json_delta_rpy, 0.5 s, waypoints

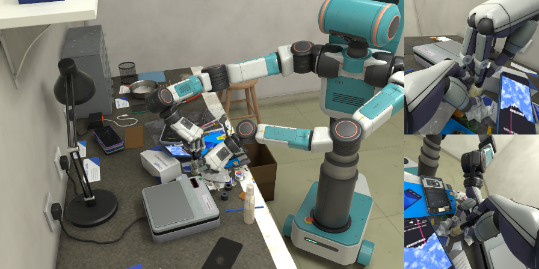R 554 -402 103, 0 0 -100, -17 98 0, 12, tips 15 33 122, 24 60 122, 6 60 123, -9 31 78, -18 32 70. L 557 -396 44, 9 -76 -64, -99 -12 0, 23, tips 15 -24 123, 24 -62 123, 6 -62 123, -8 -29 67, -16 -31 59. Camera 1483 225 909, -71 -45 -55, -51 86 -5

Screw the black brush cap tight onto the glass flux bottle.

{"right": {"position": {"x": -1.3, "y": -2.3, "z": 0.1}, "rotation": {"roll": 0.0, "pitch": 0.0, "yaw": -0.3}, "grip": 0.00, "thumb": {"thumb_x": 0.4, "thumb_y": 7.7, "thumb_z": -2.4}, "index": {"index_x": -0.5, "index_y": 0.6, "index_z": 0.1}, "middle": {"middle_x": 0.1, "middle_y": -4.5, "middle_z": -0.4}, "ring": {"ring_x": 0.0, "ring_y": -0.5, "ring_z": -2.5}, "little": {"little_x": 0.6, "little_y": -0.4, "little_z": -1.3}}, "left": {"position": {"x": -1.4, "y": -2.1, "z": -0.4}, "rotation": {"roll": 0.2, "pitch": -0.1, "yaw": -0.1}, "grip": 0.10, "thumb": {"thumb_x": 0.6, "thumb_y": -10.1, "thumb_z": -2.2}, "index": {"index_x": -0.8, "index_y": 4.7, "index_z": -0.9}, "middle": {"middle_x": -0.6, "middle_y": 2.6, "middle_z": -0.8}, "ring": {"ring_x": -0.2, "ring_y": -0.1, "ring_z": -1.8}, "little": {"little_x": 0.7, "little_y": -0.1, "little_z": 0.9}}}
